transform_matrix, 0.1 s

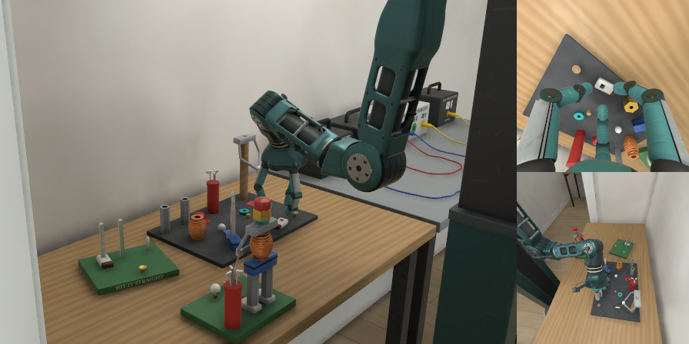R 399 -98 61, 0 0 -100, -17 99 0, 38, tips 0 -27 152, 24 14 153, -24 14 153. Camera -384 936 606, 60 -72 -34, -77 -64 2
matrix: -0.985 -0.170 -0.002 0.399 -0.170 0.985 -0.003 -0.098 0.002 -0.002 -1.000 0.061; gripper: 0.038; thumb: 0.000 -0.027 0.152; index: 0.024 0.014 0.153; middle: -0.024 0.014 0.153

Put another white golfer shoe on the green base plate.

matrix: -0.986 -0.169 0.000 0.399 -0.169 0.986 -0.002 -0.098 0.001 -0.002 -1.000 0.038; thumb: 0.000 -0.027 0.153
